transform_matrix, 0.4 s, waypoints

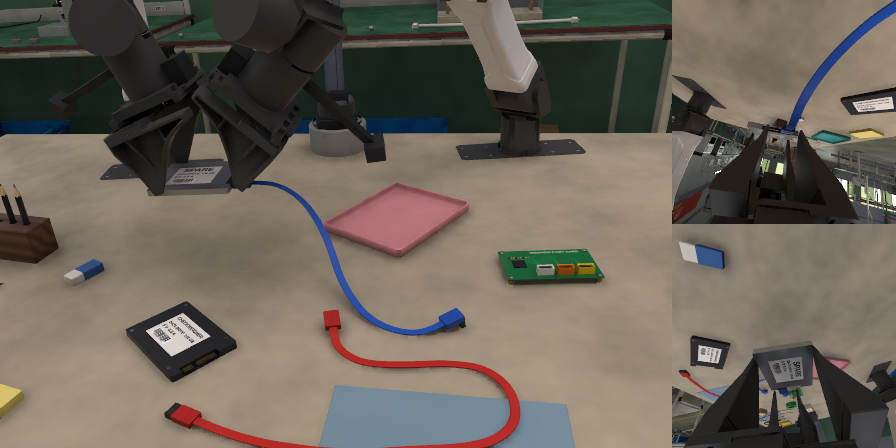R 355 -190 110, -2 36 -93, -99 15 8, 69. L 388 -87 115, -19 -67 -72, 98 -17 -10, 38. Camera 1007 39 362, -89 -5 -45, -2 100 -7
right matrix: -0.166 -0.986 -0.022 0.355 -0.921 0.147 0.360 -0.190 -0.351 0.080 -0.933 0.110; gripper: 0.069
left matrix: 0.057 0.979 -0.193 0.388 0.721 -0.174 -0.670 -0.087 -0.690 -0.101 -0.716 0.115; gripper: 0.038

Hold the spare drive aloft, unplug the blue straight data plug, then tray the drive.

right matrix: -0.166 -0.986 -0.022 0.355 -0.921 0.147 0.359 -0.190 -0.351 0.080 -0.933 0.110; gripper: 0.059
left matrix: 0.062 0.980 -0.189 0.392 0.717 -0.175 -0.674 -0.091 -0.694 -0.094 -0.714 0.115
